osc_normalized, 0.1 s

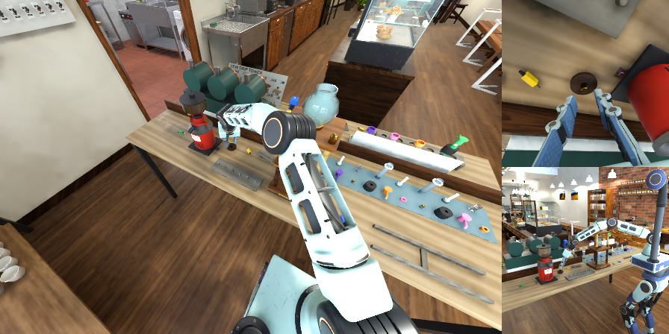R 526 607 79, 35 28 -89, -62 79 1, 34. Base. Head 30 52. Camera -15 172 714, 54 31 -79, 49 -87 0

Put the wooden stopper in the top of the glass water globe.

[0.018, 0.017, -0.050, 0.000, 0.000, 0.000, 0.51, 0.000, 0.000, 0.000, 0.000, 0.000]
